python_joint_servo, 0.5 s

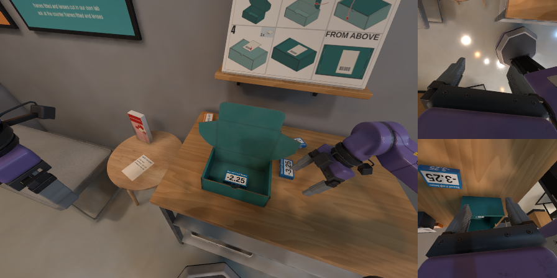R joints 122 101 69 126 81 105 88, 368 -324 108, 4 46 -89, -100 6 -2, 77. L joints 163 80 57 129 66 147 -36, 310 300 254, 0 0 -100, -49 -87 0, 94. Torso joints 536. Base. Head -5 45. Camera 130 -7 554, 70 -6 -71, -8 -100 0
right.servo_j([2.121, 1.764, 1.199, 2.195, 1.416, 1.828, 1.528])
right.gripper.move(0.077)
left.servo_j([2.851, 1.393, 0.988, 2.252, 1.146, 2.566, -0.623])
left.gripper.move(0.094)
torso.move(0.536)
base.move(0.000, 0.000, 0.000)
head.move(-0.083, 0.789)

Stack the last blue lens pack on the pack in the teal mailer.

right.servo_j([2.050, 1.452, 1.013, 1.609, 1.710, 1.623, 1.256])
right.gripper.move(0.080)
left.servo_j([2.851, 1.391, 0.988, 2.252, 1.146, 2.567, -0.623])
head.move(-0.080, 0.789)
